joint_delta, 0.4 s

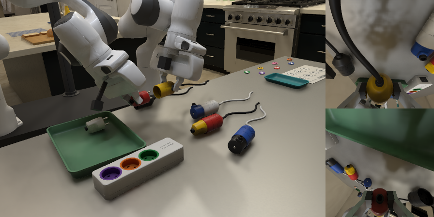R joints 20 23 14 114 36 16 -104, 638 16 84, 28 48 -83, -91 -14 -39, 23. L joints 20 12 -2 122 32 41 -87, 618 147 93, 6 -38 -92, 99 15 0, 40. Camera 1352 -290 400, -80 44 -41, 51 86 -6

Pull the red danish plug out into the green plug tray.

R496495500505499504498477 L502500500500497501503490
